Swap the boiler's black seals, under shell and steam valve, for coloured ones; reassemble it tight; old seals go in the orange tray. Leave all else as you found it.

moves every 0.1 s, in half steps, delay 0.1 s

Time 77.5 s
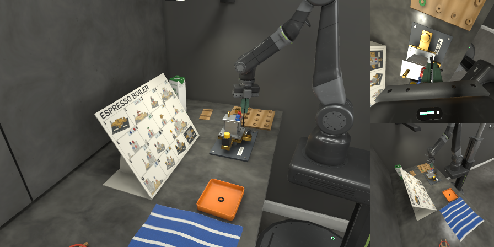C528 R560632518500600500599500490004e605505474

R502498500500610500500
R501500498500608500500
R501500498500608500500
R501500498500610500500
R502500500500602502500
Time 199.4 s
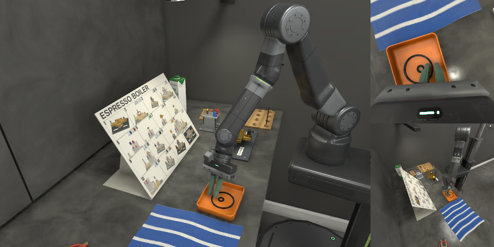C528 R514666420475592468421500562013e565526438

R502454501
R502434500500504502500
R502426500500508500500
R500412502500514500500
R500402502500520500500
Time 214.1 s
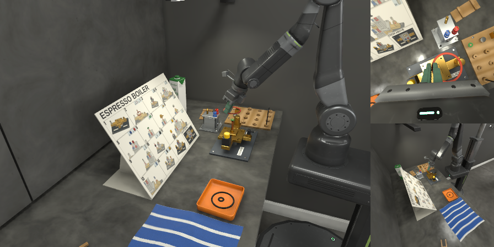C528 R539630515472592529571500571004e604505467

R498512509500582502500
R498514509500592502500
R499514506500600500500
R499516504500600500500
R500518502500588500500
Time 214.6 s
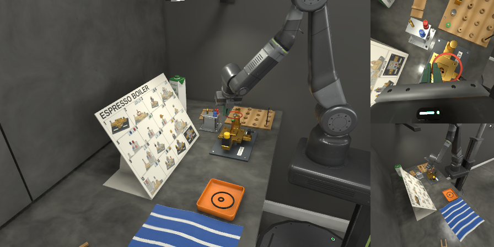C528 R538633517501591541600500498004e591509467

R502516500500564500500
R502508500500532500500
hold
hold
R502498500500500500500
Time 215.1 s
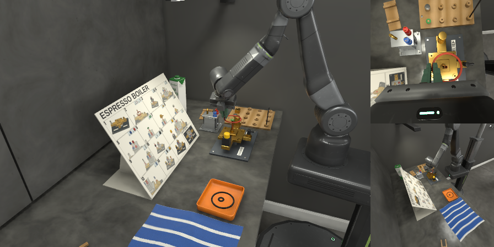C528 R538636517516591537592500461004e582513469

hold
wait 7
R504498499
hold
hold
hold
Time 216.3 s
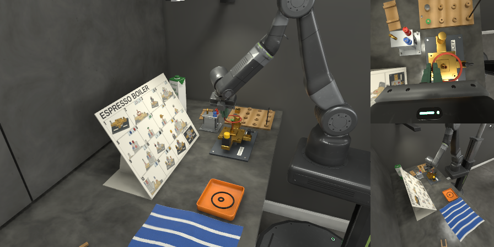C528 R538636517516591537592500461004e582513469

R502526500
R502552500500500502500
R502564501
R504560499
R504546499
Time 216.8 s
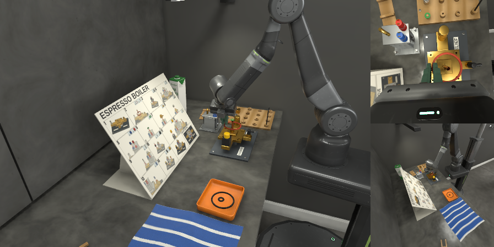C528 R538646517516591538592500461004e575516471

R502530500500500502500
R502520500
R502516500
R502514500
R502510500
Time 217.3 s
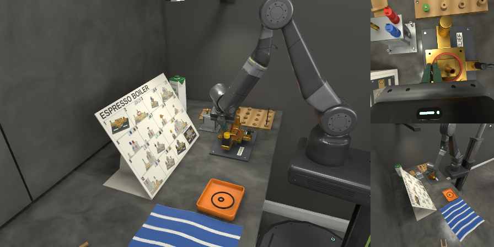C528 R538654517515591538592501460004e569521472

hold
hold
R502502500500500500510
R502502500500500500505
hold
hold
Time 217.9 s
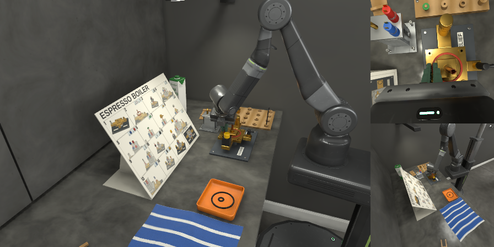C528 R538655517515591538592501461004e568522473

hold
hold
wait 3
R506494499
R506488499
R506476499
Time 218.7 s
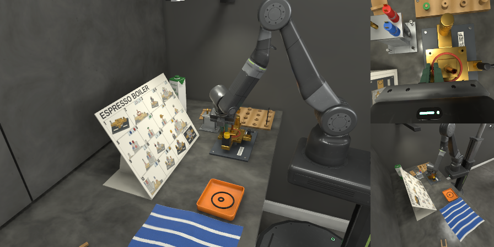C528 R538655518515591538592501461008e568522473

R503462497
R502440500498498499500
R497426507496490501500
R488434529490464502500
R480452548484438502540
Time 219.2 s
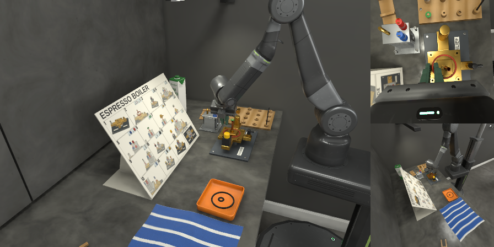C528 R538643518513592537593501464009e577515471

R475476559480426501540
R474490557479424499540
R476498555481424496540
R478496554482424494540
R480496554484422492540
